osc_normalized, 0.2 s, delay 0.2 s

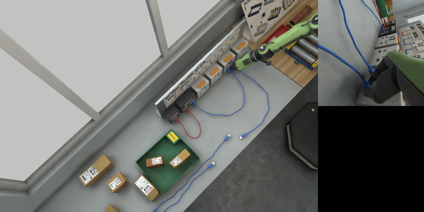R 299 -705 44, -3 -59 -81, 100 -9 3, 1, tips 17 36 124, 16 59 126, 7 45 62, -10 43 56. Base. Camera 1021 -279 1621, -13 -34 -93, -72 68 -15

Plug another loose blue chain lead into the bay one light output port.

[0.007, 0.009, 0.018, -0.004, -0.004, 0.002, 1.00, 0.000, 0.000, 0.000, 0.000, 0.000, 0.000, 0.000, 0.000, 0.000, 0.000, 0.000, 0.000, 0.000, 0.000, 0.000]
